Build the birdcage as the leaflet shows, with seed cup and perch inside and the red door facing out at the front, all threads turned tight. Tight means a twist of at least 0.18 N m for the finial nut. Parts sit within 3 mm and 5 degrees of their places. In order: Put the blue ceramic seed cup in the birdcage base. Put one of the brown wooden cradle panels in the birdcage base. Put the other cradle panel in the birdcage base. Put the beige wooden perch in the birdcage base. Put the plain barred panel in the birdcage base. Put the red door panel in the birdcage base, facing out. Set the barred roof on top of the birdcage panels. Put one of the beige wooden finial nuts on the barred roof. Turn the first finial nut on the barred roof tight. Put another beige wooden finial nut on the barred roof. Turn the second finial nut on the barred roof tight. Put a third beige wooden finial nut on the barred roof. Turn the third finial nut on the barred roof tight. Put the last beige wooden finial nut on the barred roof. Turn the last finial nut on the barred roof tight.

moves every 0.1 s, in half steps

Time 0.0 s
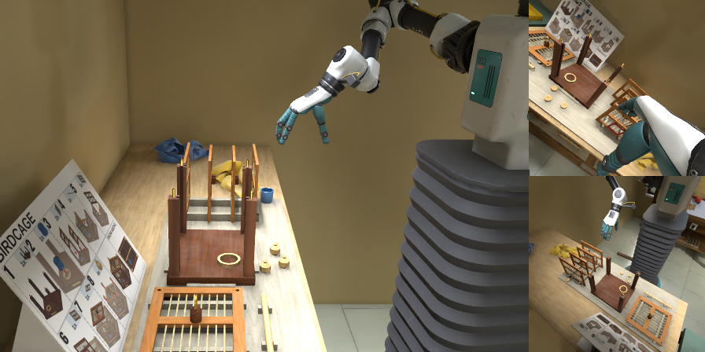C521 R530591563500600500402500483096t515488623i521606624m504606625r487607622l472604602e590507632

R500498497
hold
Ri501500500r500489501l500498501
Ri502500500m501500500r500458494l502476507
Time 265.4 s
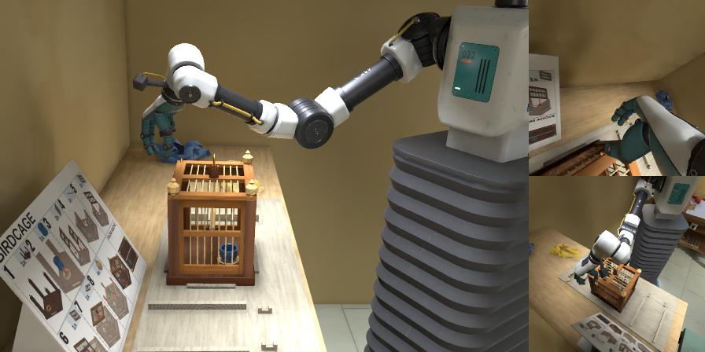C521 R444592529508599492429511569037t515521624i524573625m506572625r490540566l479539560e530572535

R479540604494492500500
R486544600497492500500
R492550600497492500500
R497556598499492501500
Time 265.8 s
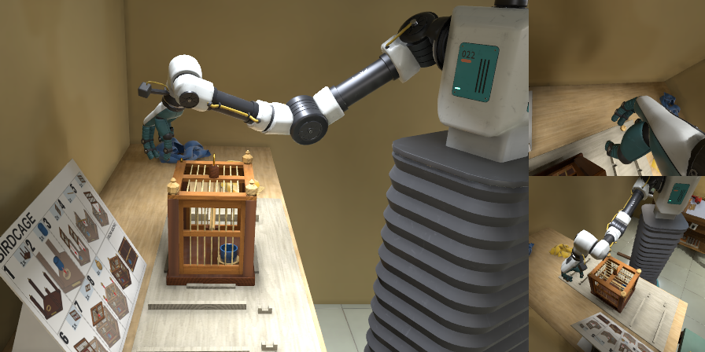C521 R440602550510599490425514565037t515521624i524573625m506572625r490540566l479539560e530575554

R500562595501492504500
R503568589503492506500
R506572586503494506500
R509574581504494504500
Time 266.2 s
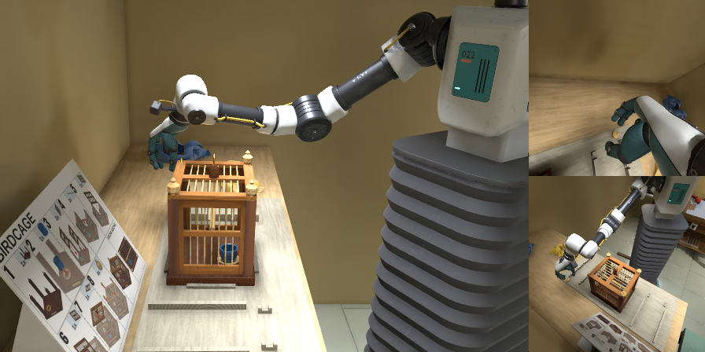C521 R440616569508599491421511560037t515521624i524573625m506572625r490540566l479539560e536577570

R512578578506494506500
R515584569508494509500
R513584560510494510500
R512572541510494510500
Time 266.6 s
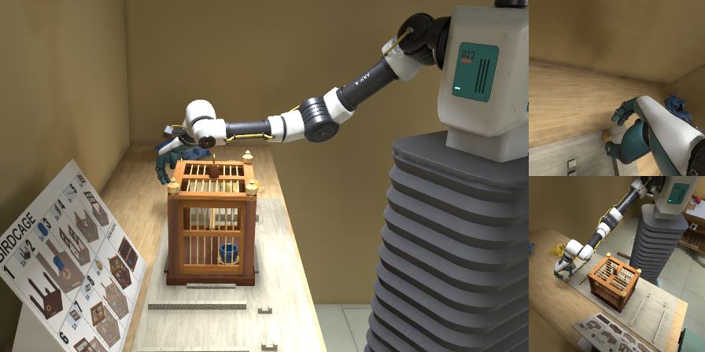C521 R441634583504600496418505557037t515521624i524573625m506572625r490540566l479539560e541580577

R511554523507496507500
R508530509504498504500
hold
hold
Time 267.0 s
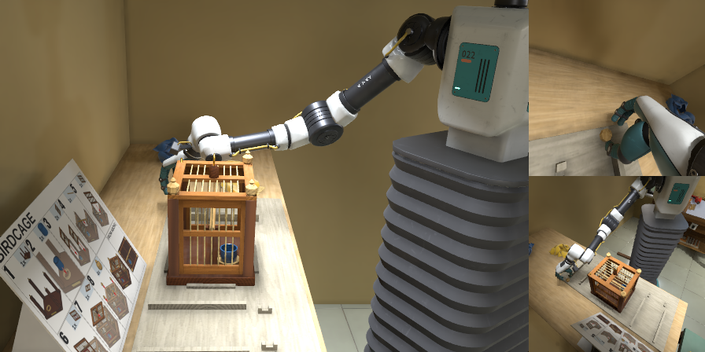C521 R442642587500600500417500556037t515521624i524573625m506572625r490540566l479539560e544582577

hold
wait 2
R500496497
hold
hold
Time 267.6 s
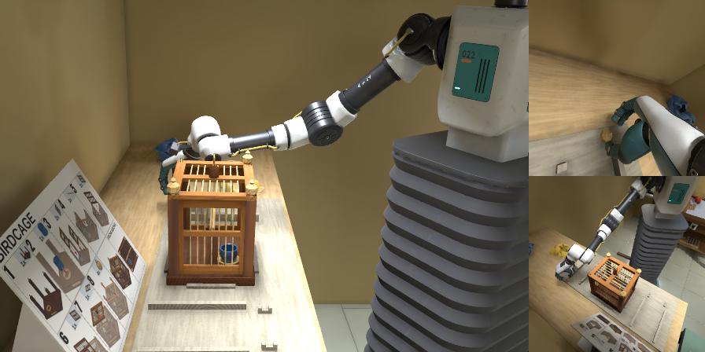C521 R442642587500600500417500556037t515521624i524573625m506572625r490540566l479539560e543582576

hold
R504512499
R504528499501502501500
R506536497
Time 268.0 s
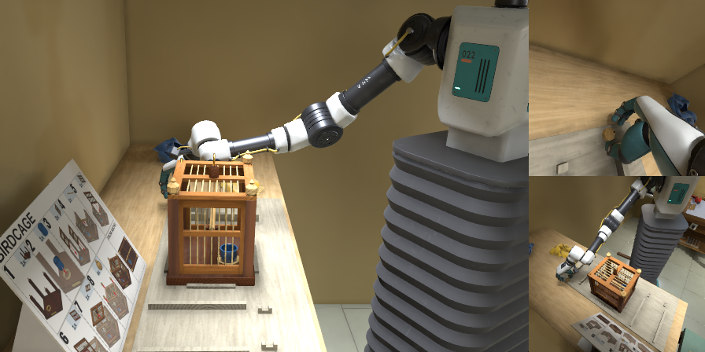C521 R442646587500600500417500556037t515521624i524573625m506572625r490540566l479539560e543583575

R504532496
R504518499
hold
hold
hold
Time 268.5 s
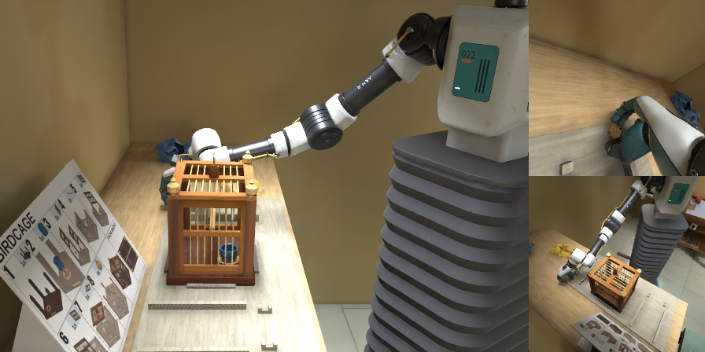C521 R442650587500600500417500556037t515521624i524573625m506572625r490540566l479539560e543583572

Rt500509500i500495500m500495500
R501496499
Rt500504500i500495500m500495500
Rt500503500i500495500m500495500
